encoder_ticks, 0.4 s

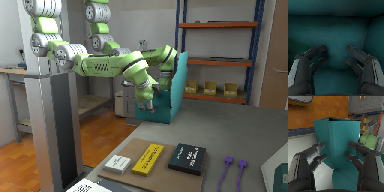R joints 14 0 64 31 96 -131 -48, 537 -124 944, -1 75 -66, 0 66 75, 59, tips 19 -35 147, 18 40 146, -18 33 146, -18 -34 147. L joints -19 12 41 48 44 -126 -26, 551 32 867, 1 0 -100, -1 100 0, 50, tips 19 33 146, 18 -32 146, -18 -33 147, -18 33 146. Torso joints 743. Base. Camera 806 -889 1189, -36 89 -27, 93 37 1
2205,2049,2776,2399,3142,554,1506,59,19,-35,147,18,40,146,-18,33,146,-18,-34,147,1829,2183,2517,2598,2552,618,1754,50,19,33,146,18,-32,146,-18,-33,147,-18,33,146,743,0,0,2048

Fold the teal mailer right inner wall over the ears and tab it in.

2160,2034,2793,2432,3053,565,1535,57,19,-36,147,18,37,146,-18,38,147,-18,-36,147,1828,2188,2499,2594,2539,636,1745,56,19,33,146,18,-38,148,-18,-34,147,-18,33,147,743,0,0,2048
